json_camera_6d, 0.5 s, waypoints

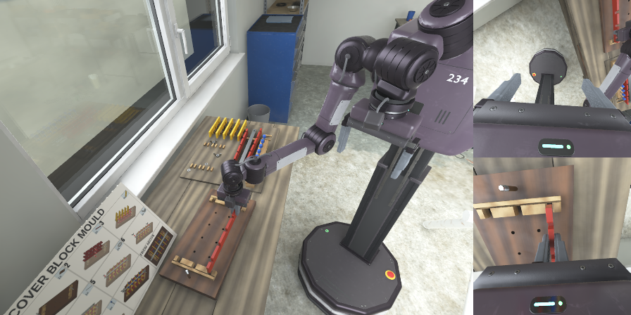R -5 204 939, 5 74 67, 93 21 -31, 8. L 285 2 539, 6 75 66, -69 -45 57, 110. Base. Camera 854, -5 -75 -66
{"right": {"position": [-0.005, 0.204, 0.939], "rotation": [0.372, -0.633, 0.679, 0.927, 0.212, -0.310], "gripper": 0.008}, "left": {"position": [0.285, 0.002, 0.539], "rotation": [-0.724, 0.489, -0.487, -0.688, -0.454, 0.567], "gripper": 0.110}, "base": [0.000, 0.000, 0.000]}

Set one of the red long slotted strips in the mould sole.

{"right": {"position": [-0.003, 0.214, 0.949], "rotation": [0.372, -0.632, 0.680, 0.927, 0.212, -0.310], "gripper": 0.000}, "left": {"position": [0.285, 0.002, 0.539], "rotation": [-0.724, 0.488, -0.487, -0.688, -0.455, 0.566], "gripper": 0.110}, "base": [0.000, 0.000, 0.000]}
